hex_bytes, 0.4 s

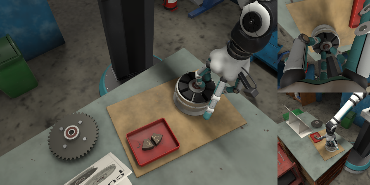R 198 527 372, -16 99 5, -77 -16 62, 40, tips 0 -28 146, 113 -37 129, 16 23 146, -16 22 146, -113 -37 129. Base. Camera 674, -4 83 55, 100 4 0

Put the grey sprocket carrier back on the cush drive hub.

BFEB288AB8847DD5E19F38007B980080080080082C8347FF7D48347FF800800800800800800
